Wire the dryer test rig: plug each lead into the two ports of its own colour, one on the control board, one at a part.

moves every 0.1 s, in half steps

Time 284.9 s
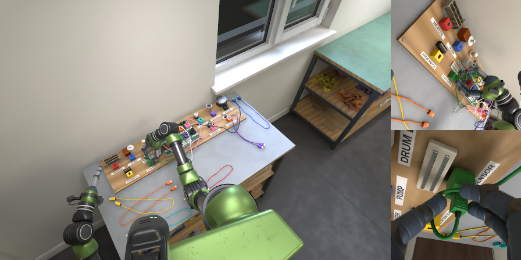C553 R433787417474589463589507455019t500481645i512514645m488519647e497756353 L392744359492562578513423563126t500576645i512426647m488426646e426775244

Rt500494502i500518504m500502500
Rt500495502i500516504
Ri500514503m500499500
Rt500496501i500512503
hold
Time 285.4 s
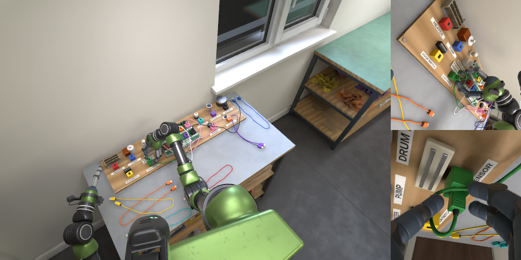C553 R434786417474589463589507455025t500479646i512522646m488520647e497757352 L392744359492562578514423563126t500576645i512426647m488426646e426775244

hold
hold
Ri500506501
Ri500503501
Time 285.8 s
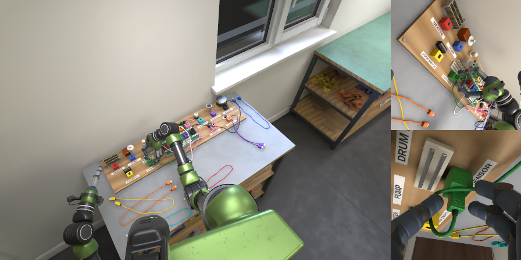C553 R434786417474589463589507455029t500478646i512528648m488520647e497757352 L392744359492562578514423563126t500576645i512426647m488426646e426775244

R499496498i500500501
R500490500i500498500
R503482501i500497499
R505468506t500498500i500496499
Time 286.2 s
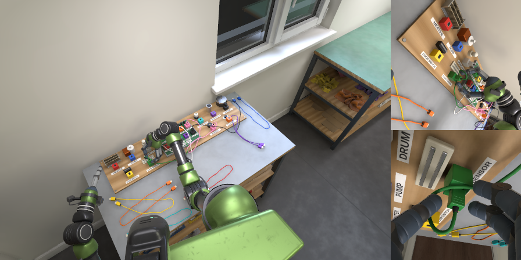C553 R434785417474589463589507455029t500476646i512525648m488520647e497756353 L392744359492562578513423563126t500576645i512426647m488426646e426775244

R508456507502500499500i500496499
R507456506509500491500t500502499i500496499
R506462499520502482500i500496499
R510462489534502469500t500503500
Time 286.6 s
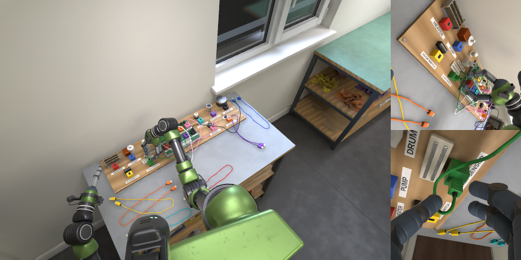C553 R435778418480593469589505455026t500477645i512521647m488520647e496755354 L392744359492562578514423563126t500576645i512426647m488426646e426775244

R515454475545504459500t500502500
R524450458550504452500
R532450441551506449500
R536460427551506449500
